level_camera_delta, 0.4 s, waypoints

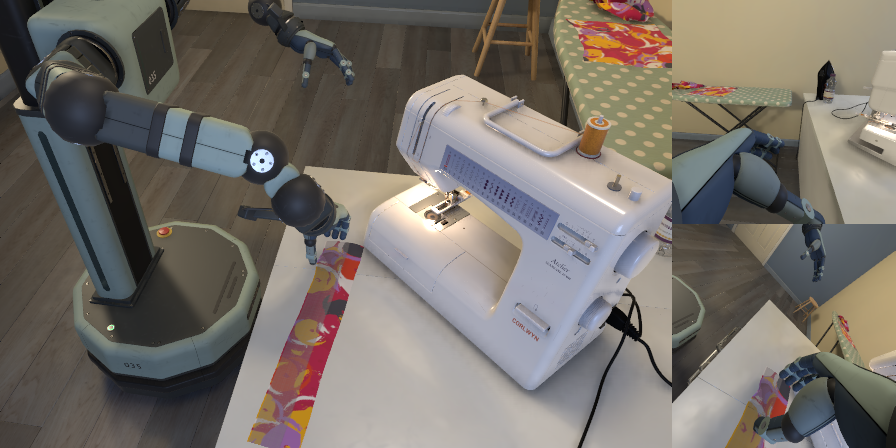R -23 630 643, -1 100 1, 40 0 92, 54, tips 13 7 104, 18 73 105, 4 74 105, -10 74 103. L -17 540 1036, 20 65 -73, -96 -3 -29, 81, tips 13 10 103, 18 -89 104, 3 -89 105, -11 -90 102. Camera 1424, 0 67 74, 100 0 0

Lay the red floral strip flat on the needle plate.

R505499506500532498487t500506500i500493500m500492500r500491500 L500500500500500500500
